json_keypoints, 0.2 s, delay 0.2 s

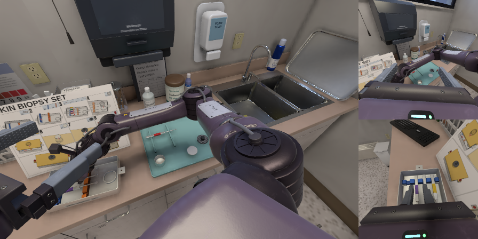R 570 -4 83, 42 59 -69, 81 -58 0, 23. L 330 -63 442, 33 -90 -29, -94 -33 -5, 110. Base. Head -53 45. Camera 106 -63 625, 43 -56 -71, -79 -61 0
{"right": {"points": [519.0, -75.2, 165.3, 552.3, 8.5, 83.1, 587.3, -16.5, 83.0]}, "left": {"points": [290.5, 44.5, 476.9, 268.3, -84.7, 438.8, 391.0, -42.2, 444.8]}, "base": [0.0, 0.0, 0.000], "head": [-0.917, 0.788]}

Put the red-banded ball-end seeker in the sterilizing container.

{"right": {"points": [501.2, -167.9, 175.5, 533.3, -83.9, 93.2, 568.6, -108.4, 93.2]}, "left": {"points": [289.8, 42.3, 477.0, 267.7, -86.8, 438.7, 390.3, -44.3, 444.9]}, "base": [0.1, 0.2, 0.000]}
